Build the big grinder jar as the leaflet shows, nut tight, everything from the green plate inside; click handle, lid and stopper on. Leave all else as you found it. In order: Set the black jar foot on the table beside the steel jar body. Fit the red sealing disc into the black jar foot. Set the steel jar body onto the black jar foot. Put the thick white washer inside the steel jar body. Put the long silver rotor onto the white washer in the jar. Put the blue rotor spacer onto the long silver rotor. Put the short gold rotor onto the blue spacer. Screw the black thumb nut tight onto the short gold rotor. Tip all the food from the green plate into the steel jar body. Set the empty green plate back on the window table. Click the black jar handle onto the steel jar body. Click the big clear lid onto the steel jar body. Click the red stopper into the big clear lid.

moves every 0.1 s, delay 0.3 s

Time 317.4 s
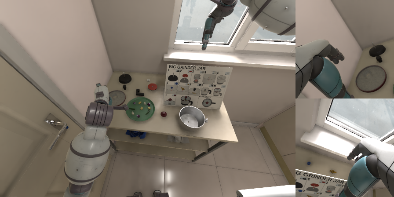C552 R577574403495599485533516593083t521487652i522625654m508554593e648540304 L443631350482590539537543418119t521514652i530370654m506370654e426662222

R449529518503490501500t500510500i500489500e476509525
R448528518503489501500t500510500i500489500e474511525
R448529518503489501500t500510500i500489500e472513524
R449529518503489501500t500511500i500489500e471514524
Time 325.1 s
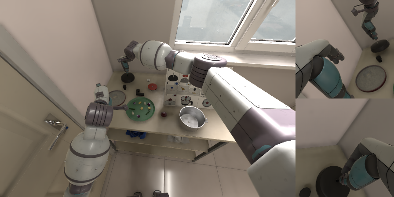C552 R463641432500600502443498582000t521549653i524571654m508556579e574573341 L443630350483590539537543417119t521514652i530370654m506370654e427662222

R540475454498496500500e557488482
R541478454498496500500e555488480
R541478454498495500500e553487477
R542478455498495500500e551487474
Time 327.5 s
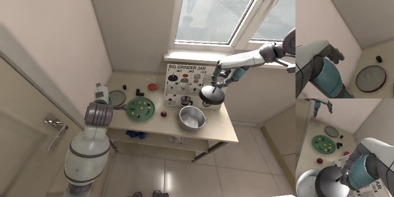C552 R590595341499600502415498553000t522549652i525572655m508556579e677543232 L443630350483590539537543417119t521514652i530370654m506370654e427662222

R522558491500496500500e500502494
R516561494500496499500e500505505
R511561496500496499500e500507513
R506559496500496500500
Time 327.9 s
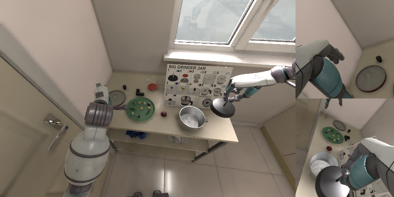C552 R606617334499600501412498547000t522550652i525572655m508556579e677542224 L443630350483590539537543417119t521514652i530370654m506370654e427662222

R503551498500496500500
R502540499t504512496
R500530499500499499500
R499517499i501491497
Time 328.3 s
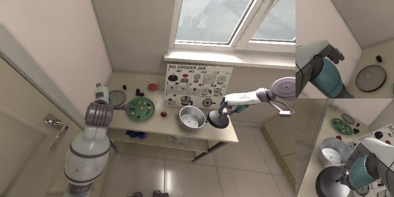C552 R610643332499600501409498541000t522549653i525571654m508556579e677545231 L443630350482590539537543417119t521514652i530370654m506370654e427662222

hold
Rt500518495i501489497
hold
R503506500
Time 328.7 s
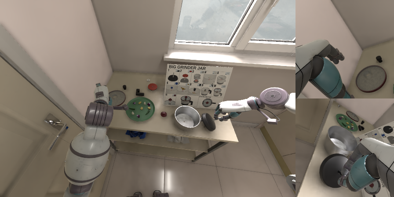C552 R610652333498600501408498540000t523544654i525570653m508556579e677546235 L443631350483590539537543418119t521514652i530370654m506370654e427662222

hold
hold
R503508500
R503511500
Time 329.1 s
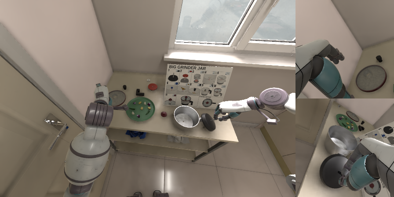C552 R610652333498600501408498540000t521545654i524571654m508556579e677546235 L443631350483590539537543417119t521514652i530370654m506370654e427662222

R501500501500500500500 L501500501
hold
hold
Ri502486495
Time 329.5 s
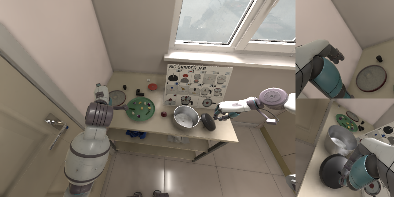C552 R610652333498600502408497540000t521545654i524570654m508556579e677546235 L444631350483590539537543417119t521514652i530370654m506370654e427662222

R499497500
hold
hold
R500501500499500497500
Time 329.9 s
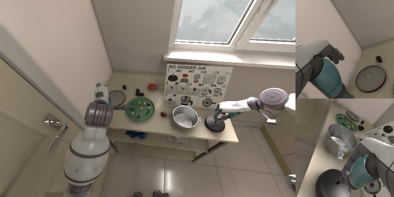C552 R610653333498600501408497539000t520549653i524570655m508556579e676546234 L443630350482590539537543418119t521514652i530370654m506370654e426662221

R499503501498500493500
R498503501498500491500 L500501500
R497503501498500490500
R497504501498500490500
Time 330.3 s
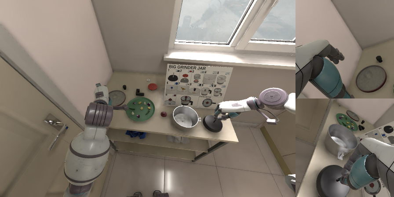C552 R610653333501600501408501540000t520549653i525569654m508556579e676547236 L443630350482590539537543418119t521514652i530370654m506370654e426662222

R498504501498500490500
R499502500499500493500t504513496
R499500500
R500500500500500499500
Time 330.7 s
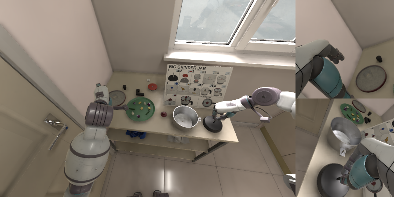C552 R610655333516599497409515539000t520549653i525569654m508556579e676548240 L443631350482590539537543417119t521514652i530370654m506370654e427662222

R500499500
hold
R500501500
R500503500
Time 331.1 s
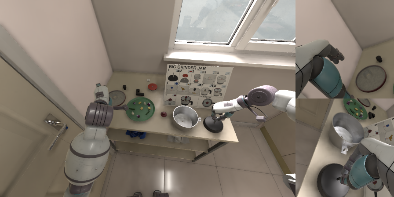C552 R610656333520598497410520539000t520549653i525569654m508556579e676548241 L443631350482590539537543417119t521514652i530370654m506370654e427662222

R500504500
R500504500
R499504500
R499504500
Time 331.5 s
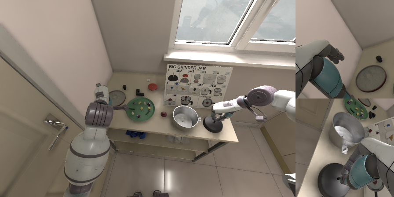C552 R610656333520598497410520539000t520549653i525569654m508556579e676549241 L443631350482590539537543417119t521514652i530370654m506370654e427662222

R500499500t505514495
hold
hold
hold
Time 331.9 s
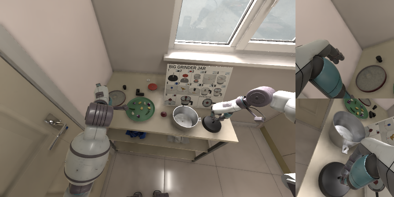C552 R610657334520598497410520539000t520549653i525568654m508556579e676549242 L443631350482590539537543417119t521514652i530370654m506370654e427662222

hold
hold
Rt502507498i501494498
Rt499500500i500499500
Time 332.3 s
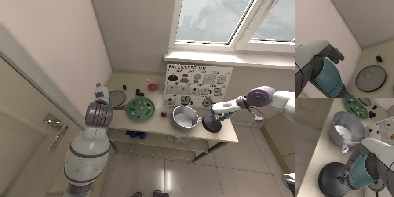C552 R610657333520598497410520539000t521549653i525568654m508556579e676549242 L443631350482590539537543417119t521514652i530370654m506370654e427662222

Rt500499500i500501500
hold
R500501500t501500500i500501500
Rt501500500i500501500
Rt501495500i499505500m500500501
Rt501489499i498512500m500500502
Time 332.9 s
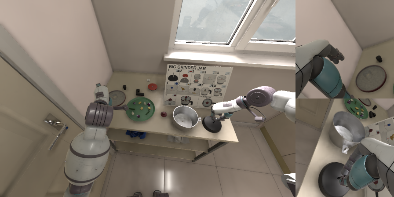C552 R610657333520598497410520539000t520546654i525570654m508556579e676549242 L443631350482590539537543417119t521514652i530370654m506370654e427662222

Rt500491499m500499508
Rt500495500i499506501m500499505
Ri500500501m500499509
hold
R500494500i500498500m500500507
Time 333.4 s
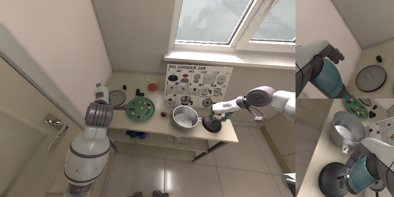C552 R610657333521598497410520539011t521537653i523581654m509555584e676549242 L443631350482590539537543417119t521514652i530370654m506370654e427662222

R500485500m500500503
R500478500m500500502
R500476499
R499481500
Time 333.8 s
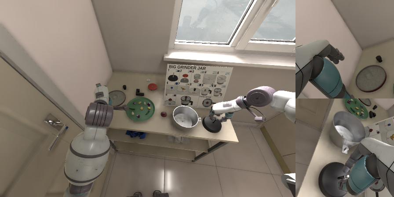C552 R610655333520598497410520539010t521536653i523580655m509554592e676548240 L443631350482590539537543417119t521514652i530370654m506370654e427662221

R500491500
hold
hold
hold
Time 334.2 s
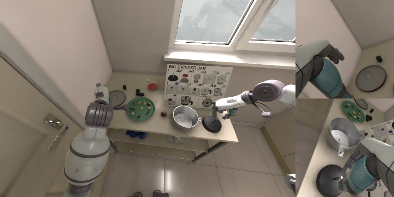C552 R610647333521598497410520539010t521536653i523579655m509554593e677547238 L443631350483590539537543418119t521514652i530370654m506370654e427662222

Rt500499500i500502500m500500501
Rt500489502i500515502m499501511
Rt500471502i504532502m498518541
Rt500458500i508541500m497553557
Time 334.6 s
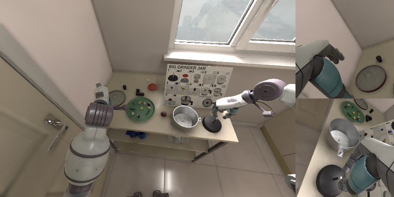C552 R610646333520598497410520539010t521536653i523580655m509554593e676546238 L443631350482590539537543417119t521514652i530370654m506370654e427662222

Rt501465498i508533497m501569546
Rt500476496i507519496m502557519
Rm503529502
Rm501511499
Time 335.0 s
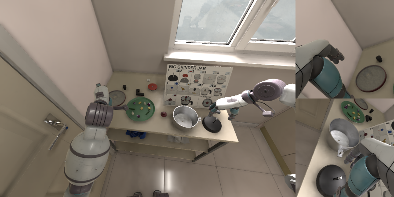C552 R610647333520598497410520539094t521497655i530622656m506600652e676547238 L443631350482590539537543417119t521514652i530370654m506370654e427662222

hold
R493496500500502500500t500504501i500497500m500495500
R479490501501505501500t500508501i500494500m500491500
R463488502502508501500t500510501i500491500m500488500
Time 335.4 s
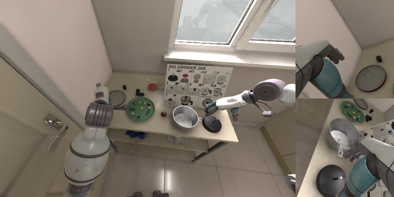C552 R610647333520598497410520539119t521486652i533628654m509630655e677546238 L443631350482590539537543417119t521514652i530370654m506370654e427662222

R449492502503511502500t500511500i501493499m500489500
R439498502503512502500t500505500i501498499m500495500
R436501502503513502500t500505500i500498500m500496500
R436503502503513503500i500499500
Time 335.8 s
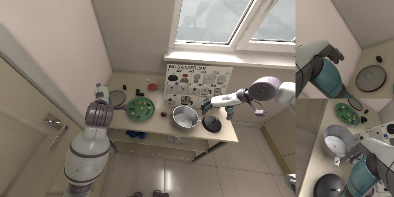C552 R595643334519598497415518550100t521497653i533617655m509617654e676548242 L443631350482590539537543418119t521514652i530370654m506370654e427662222

R437504502503513503500t500508501i500497500m500496500e487517546
R437505504503513503500t500501500m501500500
R437504509503513503500
R440507517502513502500m500501500
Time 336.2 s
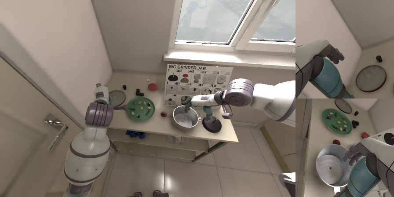C552 R567644335515599497426513566091t521503653i534615655m509613654e672555260 L443631350482590539537543417119t521514652i530370654m506370654e427662222

R444506527502513502500e464529561
R450506536503514503500e462526556
R458507545503514503500e461523549
R466507552502513502500e463520542
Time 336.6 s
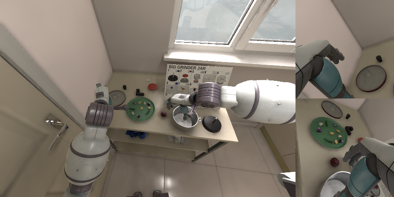C552 R541646342511599498441509580091t521502653i534614655m509614654e659567286 L443631350482590539537543417119t521514652i530370654m506370654e427662222

R475506557502513502500e465515535
R482506560502513502500e468513529
R487506562503514502500e470511525
R490508563502514502500e470510524
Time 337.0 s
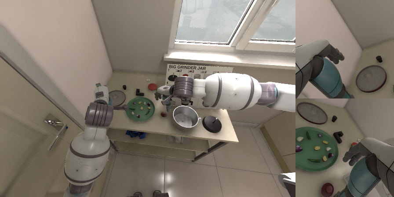C552 R525649363508600498458505591091t521502653i534614655m509614654e642576305 L443631350482590539537543417119t521514652i530370654m506370654e427662222

R491508563502513503500e469510523
R491510562502513503500e467511522
R491512560502513502500e464511521
R492514552502512502500e467511518
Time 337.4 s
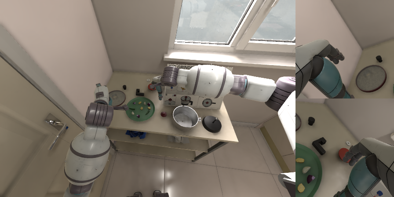C552 R519651390503600499477502597091t521502653i534614655m509614654e628580316 L443631350482590539537543417119t521514652i530370654m506370654e427662222

R495517539502510501500
R499516523501506501500
R501507510501503500500
hold
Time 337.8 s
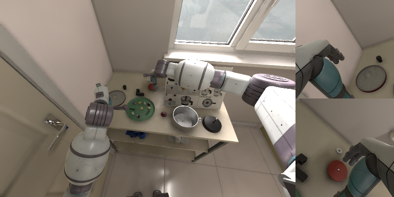C552 R515657412500600499494501600091t521502653i534614655m509614654e614585324 L443631350482591539537543417119t521514652i530370654m506370654e427662221

R502501499501500500500
hold
hold
hold
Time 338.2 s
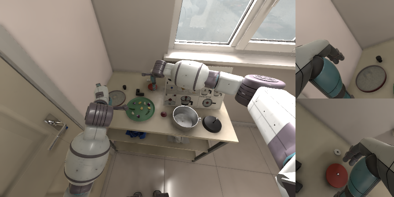C552 R515659415500600500497500600091t521502653i534614655m509614654e612586325 L443630350482590539537543417119t521514652i530370654m506370654e427662222

R497508505t500498500i500501500m500502500
R494516509i500502500
R493521509
R495519508
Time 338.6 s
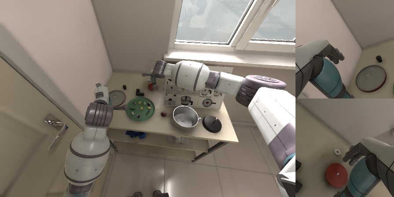C552 R514660416500600501497499600091t521502653i534614655m509614654e611587325 L443630350482590539537543418119t521514652i530370654m506370654e427662222

R497515504
R500511500e497502500
R500506499
hold
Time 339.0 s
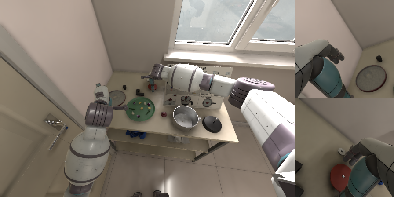C552 R512668418500600500497500600094t521501653i534616655m509615654e606591325 L443631350482590539537543417119t521514652i530370654m506370654e427662221

hold
hold
R500500500
R500502500
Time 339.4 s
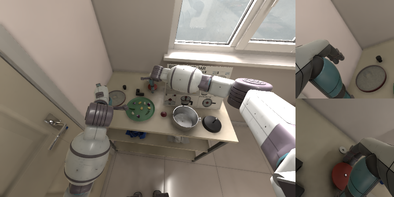C552 R512670418500600501497499600095t521501653i534616655m509615654e606591325 L443631350482590539537543417119t521514652i530370654m506370654e427662222

R500505500
R500506500
R501506501
R501505501
R500500499
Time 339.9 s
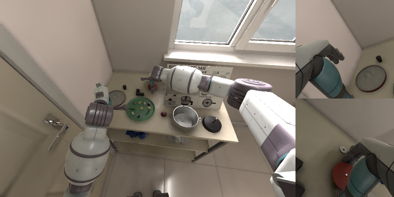C552 R512671418500600500497500600095t521501653i534616655m509615654e605592325 L443631350482590539537543417119t521514652i530370654m506370654e427662222

hold
Rm500501500
hold
hold
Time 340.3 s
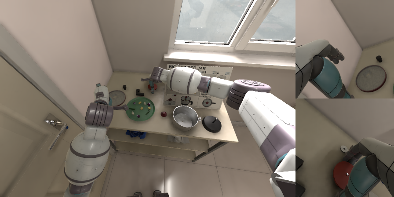C552 R512672418500600501497499600095t521501653i534616655m509616654e605592325 L443631350482590539537543417119t521514652i530370654m506370654e427662222

hold
R502499503t500503500i500498500m500497500
R503498504t500506500i500495500m500494500
R502498503t500509500i500492500m500491500
Rt500505500i500491500m500495500
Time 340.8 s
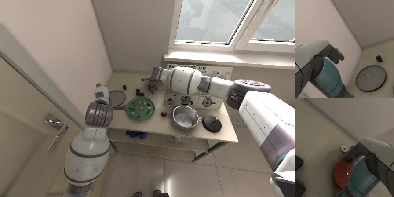C552 R512672418500600501497499600095t521500653i534616655m509616654e605592325 L443631350482590539537543417119t521514652i530370654m506370654e427662222

Rt500505500i500496500m500495500
Rt500501500i500501500m500499500
Rt500503500i499500500m500498500
Rt500501500i500499500
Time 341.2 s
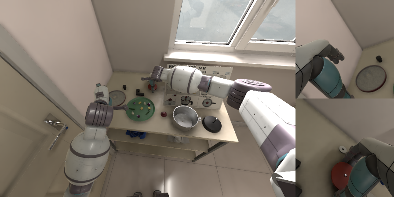C552 R513671419500600501497499600079t521508653i534606655m509608654e605592325 L443631350482590539537543417119t521514652i530370654m506370654e427662222

Ri500499500
Rt500503500i500499500m500498500
hold
hold
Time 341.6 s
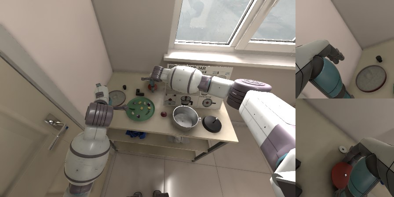C552 R513671419500600501497499600076t521510653i534606655m509606654e605592325 L443631350482590539537543417119t521514652i530370654m506370654e427662222

Rt500503500i500498500m500498500
hold
Rm500498500
Rt500502500m500498500
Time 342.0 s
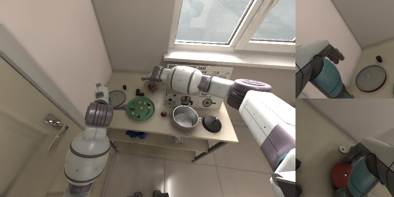C552 R513671419500600501497499600073t522512653i533606655m509605654e605592325 L443631350482590539537543417119t521514652i530370654m506370654e427662222

Ri500499500
Rt500501500
R500498500
R500487500501499500500
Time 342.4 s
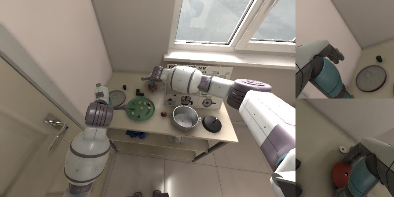C552 R513671419500600501497499600070t522513653i533605655m509604654e605592325 L443631350482590539537543417119t521514652i530370654m506370654e427662222

R500474499501497500500
R501462494500492500500e517479500
R503455486499487500500e524473498
R505452474499484500500e533472492
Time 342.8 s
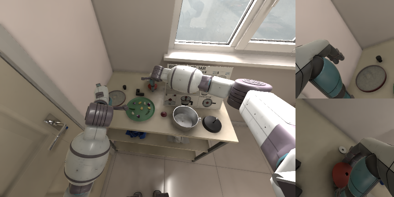C552 R513667419500600502496498600070t522513653i533604655m509603654e607590325 L443631350483590539537543417119t521514652i530370654m506370654e427662221

R507456460499483500500e538475485
R510467449499483500500e541480479
R511475443499482501500e541483475
R511488438498482500500e540488472
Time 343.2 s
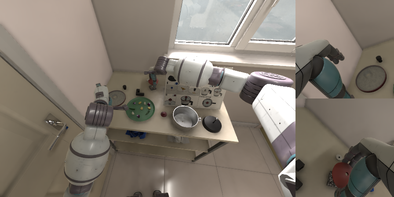C552 R514649411500600502476499597070t522513653i533604655m509603654e621579322 L443631350483590539537543417119t521514652i530370654m506370654e427662221

R511494437499482500500e537489471
R513499437499482500500e536490469
R516501438498482500500e535490466
R523502440498482500500e536488462
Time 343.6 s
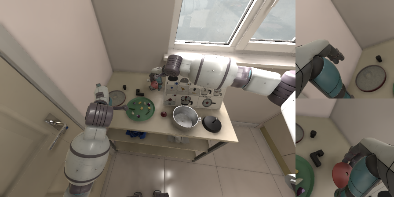C552 R519640386500600502452498588070t522513653i533604655m509603654e637573311 L443631350483590539537543417119t521514652i530370654m506370654e427662222

R531503444498482500500e538484456
R542505452498482500500e538481451
R550503461498482501500e537476447
R556504472498483501500
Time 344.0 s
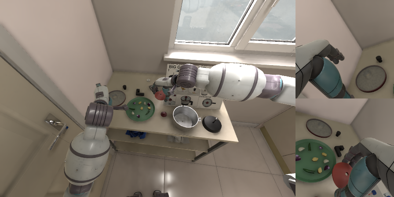C552 R527640360500600502430499572070t522513653i533604655m509603654e653568294 L443631350483590539537543417119t521514652i530370654m506370654e427662221

R558503482499483500500
R559502491499484500500
R559503496498484500500
R561504499498484500500
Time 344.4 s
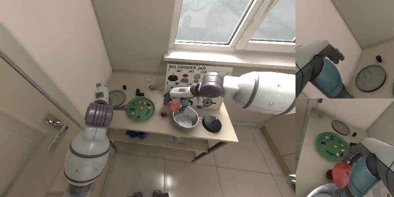C552 R549641345500600502414499551070t522513653i533604655m509603654e667558271 L443631350483590539537543417119t521514652i530370654m506370654e427662222

R564505500499483499500
R565506500499482499500
R563508500499483500500
R556511500499485500500
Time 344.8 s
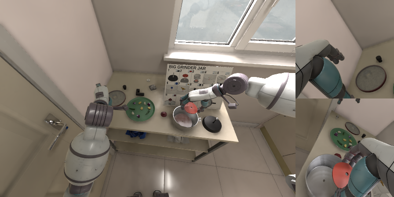C552 R575642343499600501404499528070t522513653i533604655m509603654e673553257 L443631350483590539537543417119t521514652i530370654m506370654e427662221

R547514500499487499500
R531517500499490499500
R514519500
R504515500500498499500
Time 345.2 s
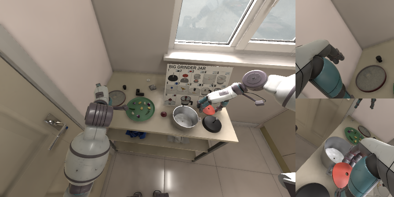C552 R600646343498600501400498504070t522513653i533604655m509603654e674553253 L443631350483590539537543417119t521514652i530370654m506370654e427662222

hold
hold
hold
hold
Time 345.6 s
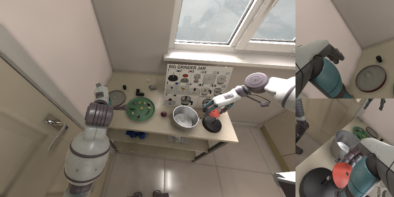C552 R606652343499600501400499497070t522513653i533604655m509603655e673554254 L443631350482590539537543417119t521514652i530370654m506370654e427662221

R506501491498500498500
R511501482497500497500t499500500
R512501479497500497500
R511500481497500497500
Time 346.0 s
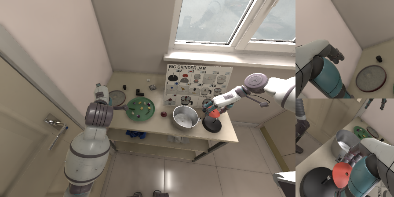C552 R606652343499600500400499497070t522513653i533604655m509603654e674554253 L443631350482590539537543417119t521514652i530370654m506370654e427662222

R507500488t500501500
hold
hold
hold
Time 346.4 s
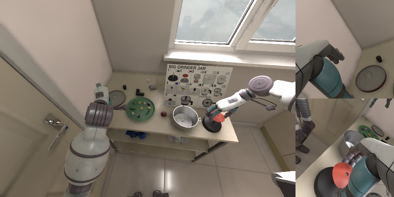C552 R611653334504600496400504497070t521513653i533604655m509603654e675551248 L443631350483590539537543417119t521514652i530370654m506370654e427662222

hold
R501501499
R502502499501500501500
R501503500
